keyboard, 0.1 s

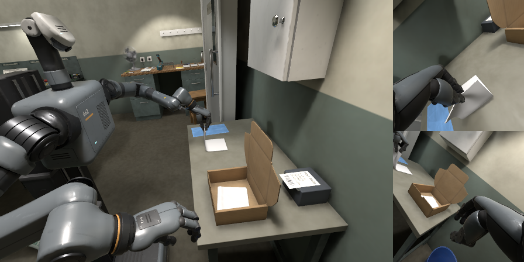R -72 400 256, 30 94 16, 83 -34 43, 28, tips 16 25 124, 26 69 125, 6 69 124, -15 70 121. L 10 468 907, 4 100 0, -100 4 1, 0, tips 16 -38 125, 24 -52 125, 6 -49 126, -14 -42 56. Base. Camera 589, -4 47 88, 100 8 0

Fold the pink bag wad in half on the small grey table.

-
